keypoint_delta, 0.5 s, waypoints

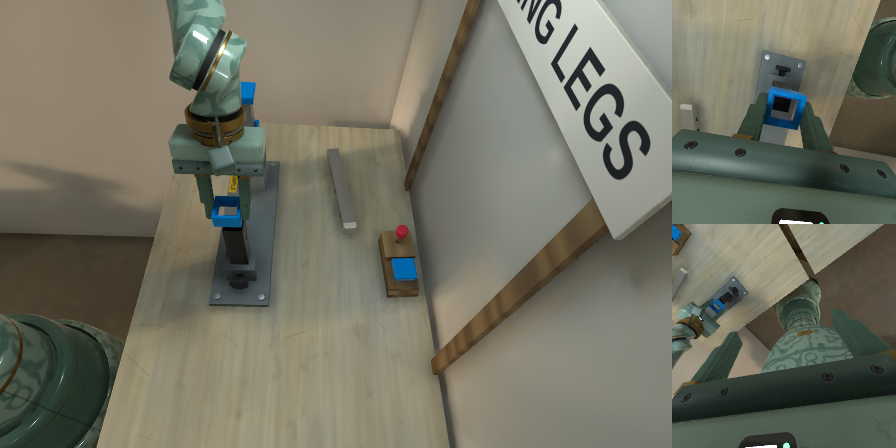R -180 108 69, 0 100 0, -37 0 -93, 110. L -114 472 341, 1 97 -25, -100 0 -3, 38. Base. Camera 654, 7 82 56, 100 -9 0

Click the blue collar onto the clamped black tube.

R500500500 L505526497537501504461501501 B500500500
